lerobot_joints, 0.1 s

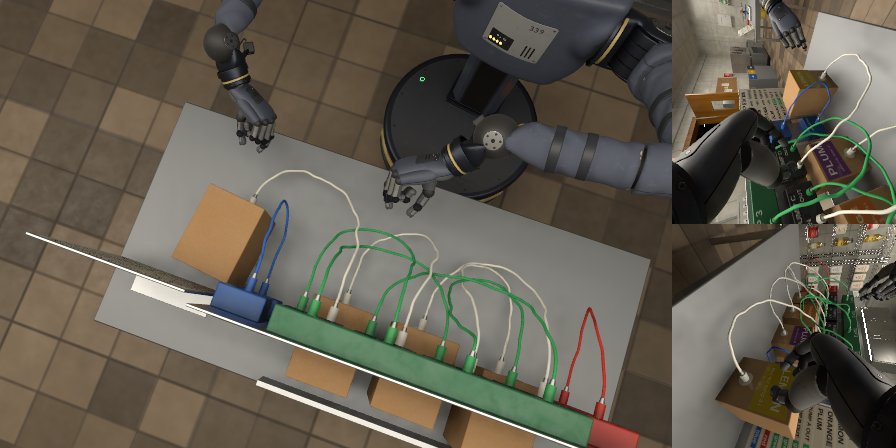R joints 7 74 -4 98 118 -55 -115, 532 -398 179, 73 6 -68, -8 100 0, 14, tips 15 26 124, 15 67 125, 6 43 74, -10 40 66, -22 39 60. L joints 126 23 -110 114 63 -43 16, 536 -40 345, 70 11 -70, -16 99 0, 14, tips 15 -26 124, 15 -67 125, 7 -44 74, -10 -40 66, -22 -39 60. Torso joints 609. Base. Camera 759 -31 1345, -13 -10 -99, -49 87 -2
{"right_j1.pos": 6.6, "right_j2.pos": 74.2, "right_j3.pos": -3.9, "right_j4.pos": 98.1, "right_j5.pos": 117.9, "right_j6.pos": -54.7, "right_j7.pos": -114.7, "right_grip.pos": 15, "right_thumb_x.pos": 15.3, "right_thumb_y.pos": 26.0, "right_thumb_z.pos": 124.0, "right_index_x.pos": 15.0, "right_index_y.pos": 67.3, "right_index_z.pos": 125.3, "right_middle_x.pos": 6.3, "right_middle_y.pos": 43.3, "right_middle_z.pos": 74.2, "right_ring_x.pos": -10.2, "right_ring_y.pos": 40.2, "right_ring_z.pos": 66.0, "right_little_x.pos": -21.6, "right_little_y.pos": 39.5, "right_little_z.pos": 59.7, "left_j1.pos": 125.9, "left_j2.pos": 23.1, "left_j3.pos": -109.7, "left_j4.pos": 113.5, "left_j5.pos": 62.9, "left_j6.pos": -42.8, "left_j7.pos": 16.2, "left_grip.pos": 15, "left_thumb_x.pos": 15.1, "left_thumb_y.pos": -26.3, "left_thumb_z.pos": 124.1, "left_index_x.pos": 15.0, "left_index_y.pos": -67.0, "left_index_z.pos": 125.1, "left_middle_x.pos": 6.5, "left_middle_y.pos": -43.6, "left_middle_z.pos": 74.5, "left_ring_x.pos": -9.7, "left_ring_y.pos": -40.3, "left_ring_z.pos": 65.7, "left_little_x.pos": -21.7, "left_little_y.pos": -38.7, "left_little_z.pos": 59.8, "t1.pos": 608.8, "forward.pos": 0.0, "left.pos": 0.0, "turn_left.pos": 0.0}

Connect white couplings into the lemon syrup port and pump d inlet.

{"right_j1.pos": 6.7, "right_j2.pos": 74.8, "right_j3.pos": -3.2, "right_j4.pos": 98.1, "right_j5.pos": 118.4, "right_j6.pos": -55.3, "right_j7.pos": -114.4, "right_grip.pos": 15, "right_thumb_x.pos": 15.6, "right_thumb_y.pos": 25.6, "right_thumb_z.pos": 124.0, "right_index_x.pos": 14.8, "right_index_y.pos": 66.9, "right_index_z.pos": 125.2, "right_middle_x.pos": 6.2, "right_middle_y.pos": 43.7, "right_middle_z.pos": 73.6, "right_ring_x.pos": -10.2, "right_ring_y.pos": 40.2, "right_ring_z.pos": 65.6, "right_little_x.pos": -20.9, "right_little_y.pos": 39.6, "right_little_z.pos": 59.0, "left_j1.pos": 127.5, "left_j2.pos": 23.2, "left_j3.pos": -108.5, "left_j4.pos": 115.7, "left_j5.pos": 64.5, "left_j6.pos": -44.7, "left_j7.pos": 17.4, "left_grip.pos": 14, "left_thumb_x.pos": 15.0, "left_thumb_y.pos": -26.4, "left_thumb_z.pos": 124.1, "left_index_x.pos": 14.8, "left_index_y.pos": -66.8, "left_index_z.pos": 125.0, "left_middle_x.pos": 6.5, "left_middle_y.pos": -43.0, "left_middle_z.pos": 74.1, "left_ring_x.pos": -9.8, "left_ring_y.pos": -40.4, "left_ring_z.pos": 65.5, "left_little_x.pos": -21.5, "left_little_y.pos": -38.6, "left_little_z.pos": 59.8, "t1.pos": 608.4, "forward.pos": 0.0, "left.pos": 0.0, "turn_left.pos": 0.0}
